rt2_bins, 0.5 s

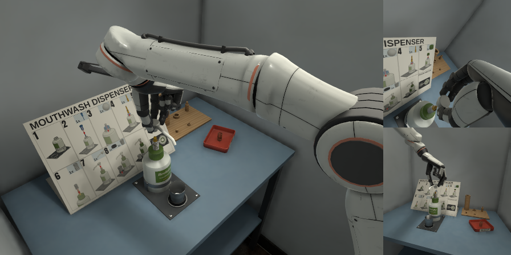R 699 -1 264, -1 0 -100, 45 -89 0, 24, tips 21 44 176, 35 90 178, 8 88 177, -14 61 79, -31 59 72. Camera 187 356 733, 56 -55 -62, -69 -73 3

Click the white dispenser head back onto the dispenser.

0 127 129 118 129 131 128 240 128 128 128 128 128 128 128 128 128 128 128 128 128 128 128
